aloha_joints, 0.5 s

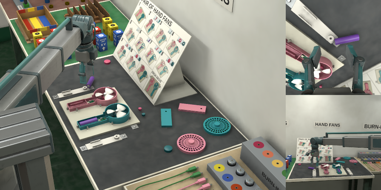R joints 37 84 174 171 0 -84 -84, 691 -483 63, 0 0 -100, 73 -68 0, 57. Torso joints 659. Camera -844 -40 1084, 75 -33 -58, -41 -91 -1
[0.646, 1.473, 0.174, 0.171, 0.001, -1.470, -1.471, 0.60, 0.659]

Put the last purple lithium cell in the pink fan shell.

[0.644, 1.473, 0.200, 0.197, 0.001, -1.547, -1.620, 0.79, 0.658]
